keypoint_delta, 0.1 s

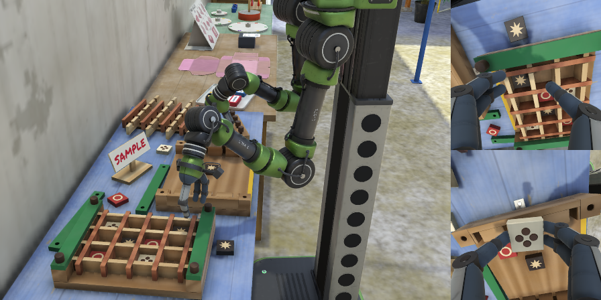R -25 802 1647, 1 100 0, 97 -1 -26, 43, tips 0 -29 144, 12 30 146, -12 30 147. L -82 761 1114, 0 100 0, -38 0 -92, 59, tips 0 39 145, 12 -38 146, -12 -38 146. Base. Camera 914, 0 47 88, 100 -1 0

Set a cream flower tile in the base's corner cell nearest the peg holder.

R534506444516501490490500508t500531487i500472491m500472491 L501500500499500500499500500t500500500i500500500m500500500 B500500500
